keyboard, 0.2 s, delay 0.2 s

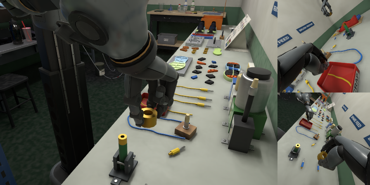R 15 210 321, -1 100 0, 63 1 78, 26, tips 17 26 123, 25 68 125, 6 69 124, -14 43 56. L 66 389 791, 17 90 -39, -37 43 82, 1, tips 15 -37 122, 25 -61 126, 6 -47 121, -14 -43 56. Base. Camera 487, 0 46 89, 100 0 0

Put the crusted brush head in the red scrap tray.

R> x14 L> x1 thumb 0 3 2 index 0 -1 1 middle 0 -2 1
